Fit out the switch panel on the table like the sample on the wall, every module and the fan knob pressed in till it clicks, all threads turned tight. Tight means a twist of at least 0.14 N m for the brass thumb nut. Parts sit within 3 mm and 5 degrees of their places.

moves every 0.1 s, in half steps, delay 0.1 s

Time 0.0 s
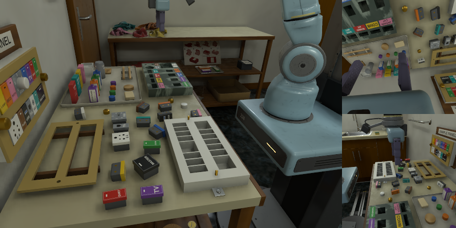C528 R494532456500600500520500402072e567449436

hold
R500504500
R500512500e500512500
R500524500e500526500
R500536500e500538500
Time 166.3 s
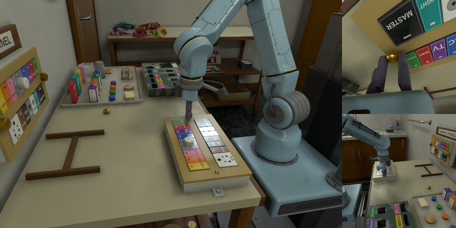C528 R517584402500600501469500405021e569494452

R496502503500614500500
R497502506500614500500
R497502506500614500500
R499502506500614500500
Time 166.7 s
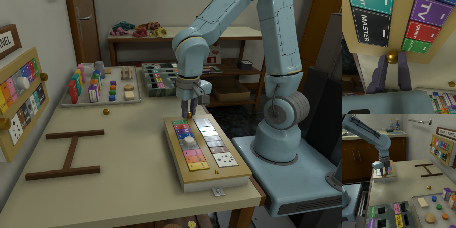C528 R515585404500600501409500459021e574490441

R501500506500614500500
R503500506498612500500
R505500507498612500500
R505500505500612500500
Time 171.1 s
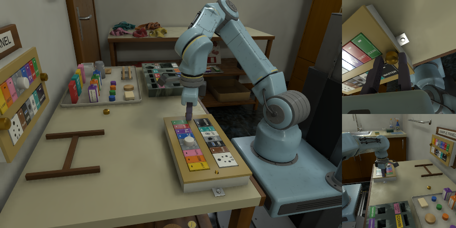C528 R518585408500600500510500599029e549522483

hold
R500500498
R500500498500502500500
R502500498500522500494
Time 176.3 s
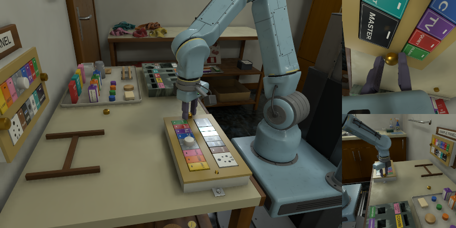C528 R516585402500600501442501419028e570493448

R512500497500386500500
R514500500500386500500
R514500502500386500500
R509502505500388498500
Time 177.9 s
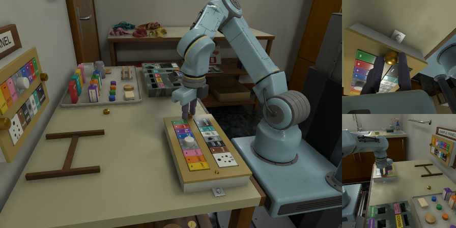C528 R519585408500600501546500589028e551520482

R492500503500418500500e478528513
R496500498500456498500e481522508
R498500496500488500489
R500500496500500500500
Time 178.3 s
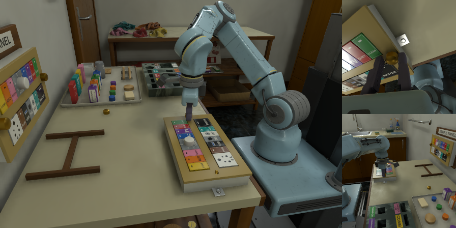C528 R518585407500600501509499600028e547524484

hold
hold
hold
R500500500500500500495
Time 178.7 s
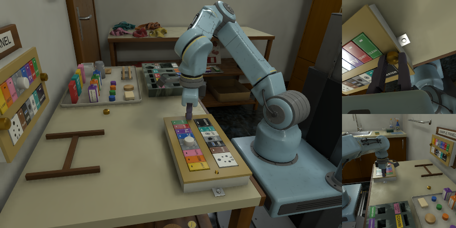C528 R518585407500600501510499600021e547524483

R500500500500514500500
R502500498500540500500
R504500498500566500500
R506500497500584500500e511486493
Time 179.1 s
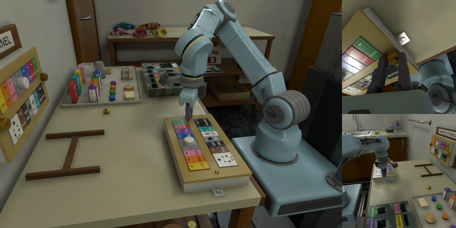C528 R519585407500600500536500593021e548522483

R507500495500594502500
R505500495502600502500e512480487
R505500493502600500500
R503500492500598500500
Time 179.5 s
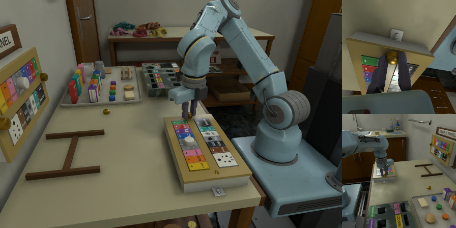C528 R520585406500600501584500555021e550519481

R503500492500600500500e514476482
R501500492502600500500e513476479
R499500492502602500500e513472475
R497500492502604502500e517470472
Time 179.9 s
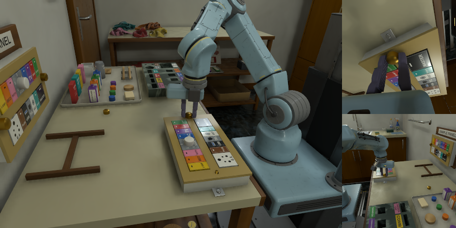C528 R520585404500600500597500474021e554513476

R497500494502608502500e520468468
R495500493500606500500
R495500495500608500500
R492500497502610500500
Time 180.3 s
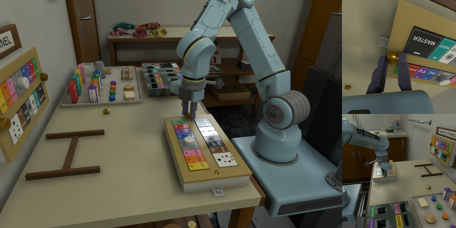C528 R519585402500600500557500418021e557508471

R492500499502610500500e523468460
R492500501500612500500
R492500503500614500500
R494500503500616500500
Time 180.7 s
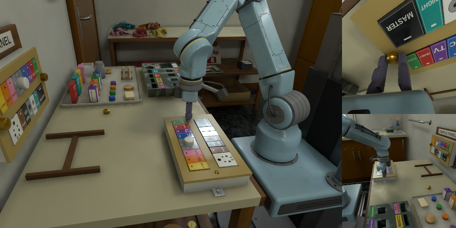C528 R517585402500600500468500405021e564499459

R493500505502612500500
R495500507502614500500e526474451
R497500508500612500500e526478455
R499500508498616500500
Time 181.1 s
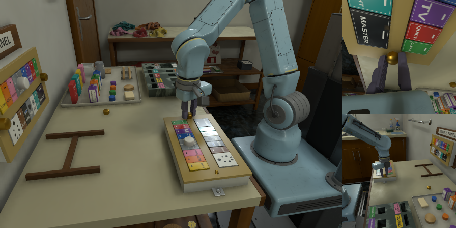C528 R515585404500600501408500460021e570493449

R501500510500616500500
R503500508500614500500
R505500509500612500500
R505500507500614500500
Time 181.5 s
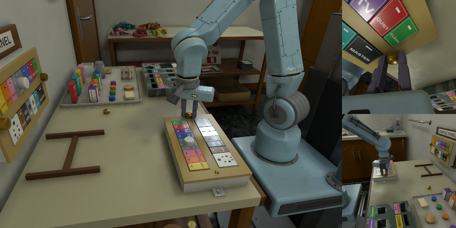C528 R516585406500600500410500543021e575490439

R507500507500614500500
R507500505500602500500
R506500503500562500500
R502500500500522500500
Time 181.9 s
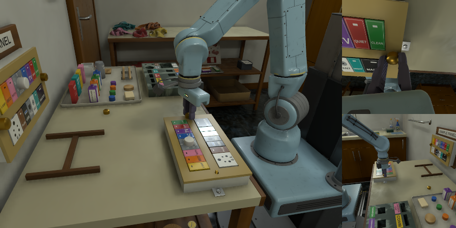C528 R517585407500600500458500591021e578488434

hold
hold
R500500502500498500510
R498500502500494500508
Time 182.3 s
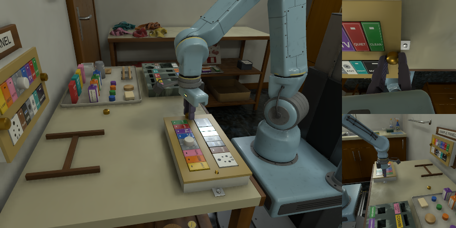C528 R517585407500600500459500591021e578488434

R496500502500472500500
R494500499500444500500e493504509
R493500495500416500500
R491500491500396500500
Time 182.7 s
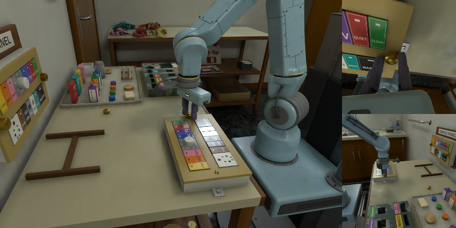C528 R516585407500600500434500575029e578489435

R493500491500388500500
R495500487500386500500e475512537
R498500486500388500500e475514537
R501500488500386498500
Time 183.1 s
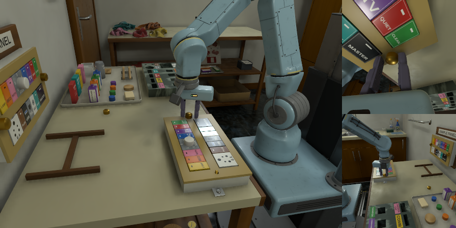C528 R515585405500600501400500502029e573491443

R505500489500386498500
R505500489500388500500
R509500491500388500500
R511500493500386500500
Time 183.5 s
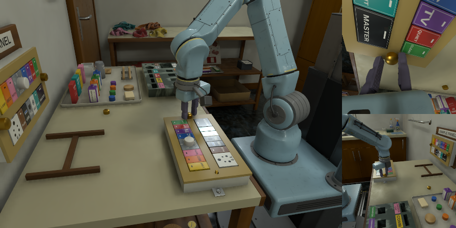C528 R516585402500600501440500420029e566497455

R511500495500388498500
R512502497500386498500e470534549
R514502500500386500500e472536549
R514500504500388500500e475534543
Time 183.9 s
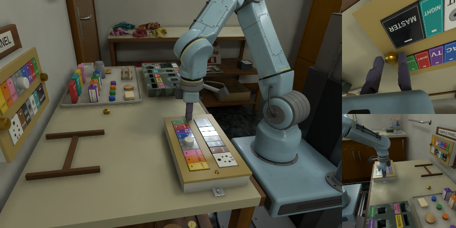C528 R518585402500600501511501401029e561502463

R509500505500390500500e477532540
R509500507500392498500e480532536
R509500509500394498500e482532534
R507500509500396500500e484530532
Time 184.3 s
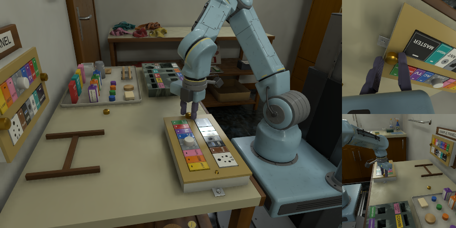C528 R521585403500600501585501448029e555510473

R503502510500398500500e485528528
R501500510500400500500e485528526
R499500512500402498500e487526525
R499500512500400498500e487526523
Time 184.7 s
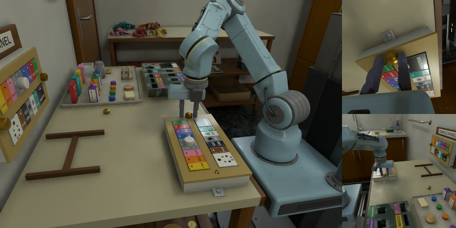C528 R521585405500600501598500520029e552516479

R495500509500402500500e487524521
R493500509498402500500e490522517
R493500507500402498500e486524516
R491500505500404500500e478532515
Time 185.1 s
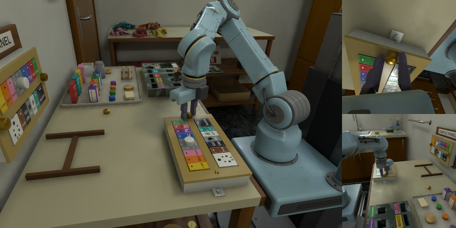C528 R520585407500600500567500574029e550520482

R490500503500402500500e478530513
R492502503500422498500e487518507
R496500500500460498500e494506501
R498500498500490500489
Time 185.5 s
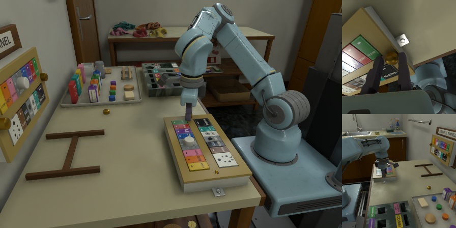C528 R518585408500600501511499599029e546526484

R500500496
R500500498500500500500
hold
R500500500500500500495
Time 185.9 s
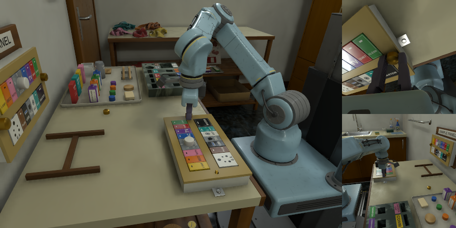C528 R518585407500600501510499600021e546526484

hold
R502500500500514500500
R504500498500540500500
R506500499500566500500e519474490
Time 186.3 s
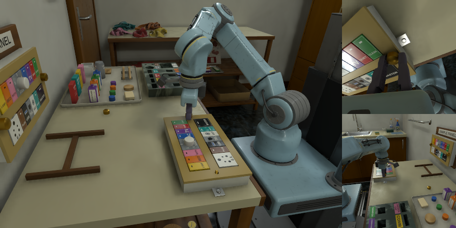C528 R518585407500600501517499598021e546525484

R506500497500584500500e530460483
R507500495500596502500
R507500495502598502500e520472482
R505500493502600500500
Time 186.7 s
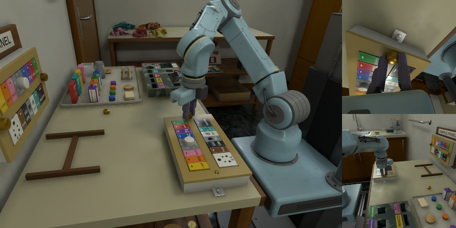C528 R520585406499600501578500562021e551518480

R503500492500600500500
R503500492500600500500e515474480
R501500492500600500500e515474478
R499500492502602500500e515472472
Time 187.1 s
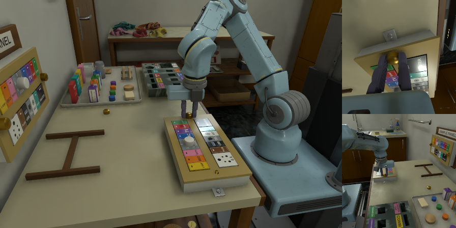C528 R520585404500600500600500492021e555512476

R497500492502602500500e518470468
R495500493502606502500e520468466
R495500493502608502500
R493500495500610500500
